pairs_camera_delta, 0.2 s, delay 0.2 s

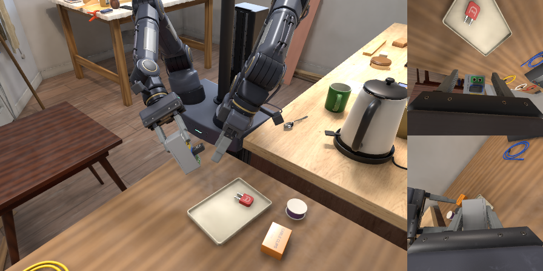R -68 18 752, 43 84 -32, -85 50 16, 45. L 38 37 752, -45 81 39, -14 36 -92, 74. Camera 641, 0 -80 -60

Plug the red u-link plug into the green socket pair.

R: position x=+0 y=+0 z=-1 rotation rx=-0.2 ry=+0.0 rz=-0.1 grip=-10 | L: position x=+60 y=+46 z=+0 rotation rx=+9.1 ry=+9.0 rz=+11.4 grip=-23
